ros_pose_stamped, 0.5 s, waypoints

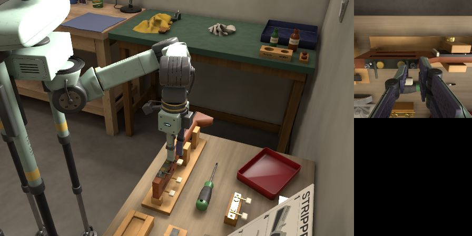R 594 -237 126, 0 0 -100, 32 95 0, 19. Base. Camera 626 -892 689, -3 82 -57, 100 5 3
pose: {position: {x: 0.5940, y: -0.2370, z: 0.1256}, orientation: {x: -0.161, y: -0.987, z: -0.001, w: 0.000}}
gripper: {position: 0.0193}
base: {forward: 0.0000, left: 0.0000, turn_left: 0.000}

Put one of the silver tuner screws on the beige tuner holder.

pose: {position: {x: 0.5937, y: -0.2373, z: 0.1244}, orientation: {x: -0.161, y: -0.987, z: -0.001, w: 0.000}}
gripper: {position: 0.0003}
base: {forward: 0.0000, left: -0.0001, turn_left: 0.000}
